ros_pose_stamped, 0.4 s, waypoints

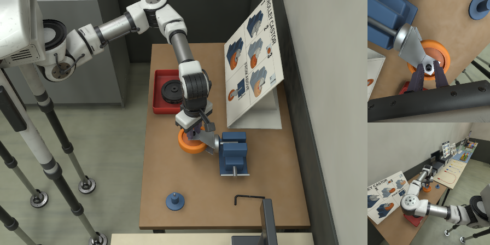R 610 -273 124, -2 1 -100, -88 -48 1, 22. Camera 425 -947 1150, 13 57 -81, 97 -26 -3
pose: {position: {x: 0.6101, y: -0.2728, z: 0.1241}, orientation: {x: -0.861, y: 0.509, z: 0.011, w: 0.001}}
gripper: {position: 0.0218}

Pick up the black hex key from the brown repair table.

pose: {position: {x: 0.6192, y: -0.2941, z: 0.1523}, orientation: {x: -0.912, y: 0.410, z: 0.009, w: -0.029}}
